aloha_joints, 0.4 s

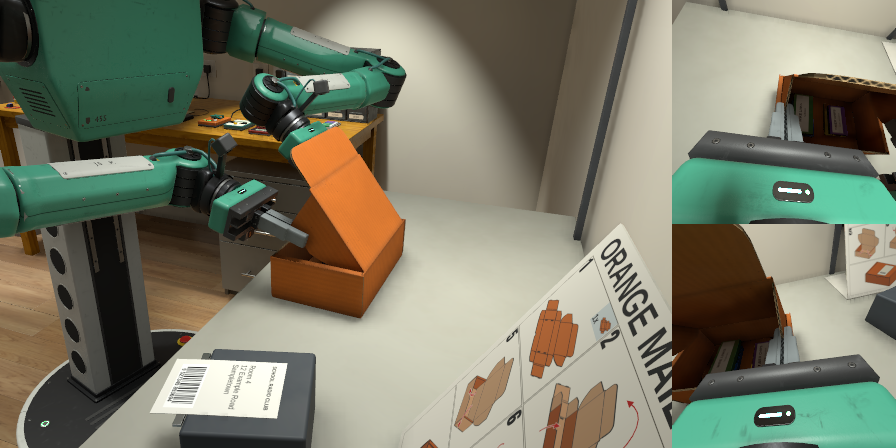R joints 64 36 -98 123 -16 -75 93, 581 -54 906, 93 23 -29, 24 -97 1, 2. L joints 69 37 -91 133 17 -105 100, 523 142 927, 77 18 -61, 22 -98 0, 2. Torso joints 616. Base. Camera 1009 -572 1213, -53 75 -39, 81 59 3
[1.204, 0.649, -1.595, 2.320, 0.299, -1.838, 1.753, 0.02, 1.117, 0.626, -1.716, 2.141, -0.272, -1.307, 1.624, 0.02, 0.616, 0.000, 0.000, 0.000]

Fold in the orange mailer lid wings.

[1.202, 0.649, -1.592, 2.321, 0.304, -1.834, 1.750, 0.13, 1.120, 0.623, -1.718, 2.137, -0.262, -1.309, 1.615, 0.00, 0.616, 0.000, 0.000, 0.000]
